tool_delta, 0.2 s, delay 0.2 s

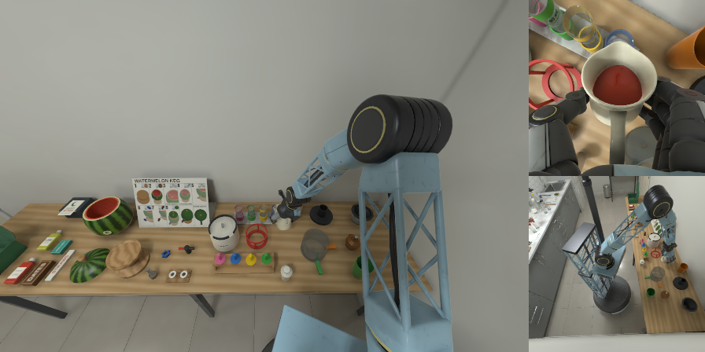R 101 813 580, -15 95 27, 91 2 41, 82, tips 0 -54 176, 30 42 177, 0 52 178, -30 47 178. Base. Head 22 41. Camera 934, 0 66 75, 100 0 0

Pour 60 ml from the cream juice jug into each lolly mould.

R500500497496481500485t500530495i500488498m500480498r500483498 B500500500
